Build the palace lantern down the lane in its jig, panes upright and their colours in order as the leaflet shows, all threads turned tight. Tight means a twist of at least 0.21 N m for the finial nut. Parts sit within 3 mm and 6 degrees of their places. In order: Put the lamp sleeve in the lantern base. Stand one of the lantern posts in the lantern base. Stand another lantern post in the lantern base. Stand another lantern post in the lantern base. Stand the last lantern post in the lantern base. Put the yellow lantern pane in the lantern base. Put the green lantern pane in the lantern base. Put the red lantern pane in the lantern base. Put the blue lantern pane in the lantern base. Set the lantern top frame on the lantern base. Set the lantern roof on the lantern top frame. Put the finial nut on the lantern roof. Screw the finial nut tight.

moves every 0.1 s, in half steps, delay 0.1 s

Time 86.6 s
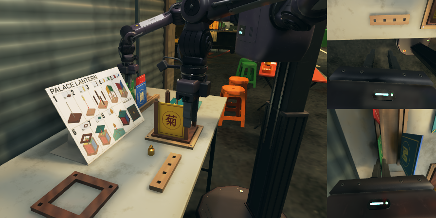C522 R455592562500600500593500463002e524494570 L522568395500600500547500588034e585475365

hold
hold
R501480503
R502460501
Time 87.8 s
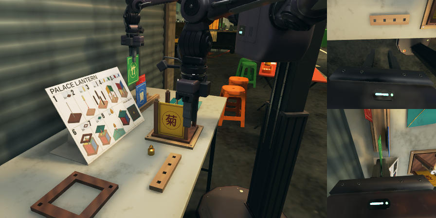C522 R467550548499600501593501463002e534466581 L522568395500600500547500588034e585475365

R579458416e518452492
R582468413e512460485
R582472408e509462476
R577474404e504464465
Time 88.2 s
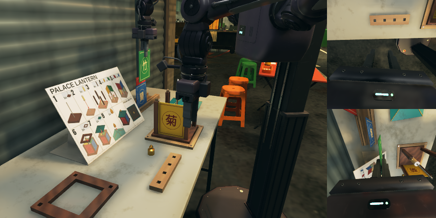C522 R484542529499600501593501463002e538456579 L522568395500600500547500588034e585475365

R571474402e495472456
R564472398e495466443
R553476394e492468429
R541480392e486482421
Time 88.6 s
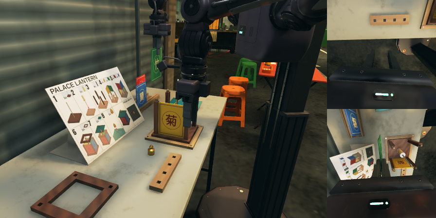C522 R498537506499600501593501463002e537448567 L522568395500600500547500588034e585475365

R530498405e480500427
R520518426e477512439
R510530459e482518462
R505532487e485518482
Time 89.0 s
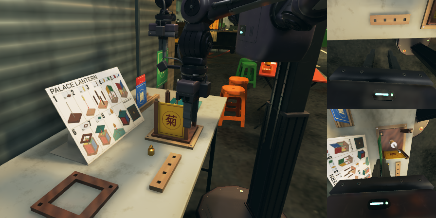C522 R503540489500600501593501463002e534450555 L522568395500600500547500588034e585475365

R504520499e490512492
hold
hold
hold
